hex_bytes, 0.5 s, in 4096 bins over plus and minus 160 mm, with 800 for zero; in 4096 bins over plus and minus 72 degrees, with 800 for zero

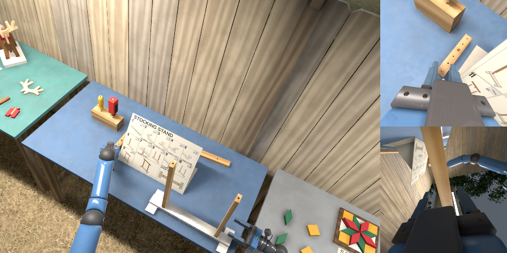R 406 1354 532, -89 0 46, -46 -1 -89, 66. L -218 1471 992, -4 71 70, 100 1 5, 30. Base. Camera 1544, 12 77 63, 99 -15 0

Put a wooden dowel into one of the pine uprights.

8008008008008008004C97C1810847800800800AE8800800800
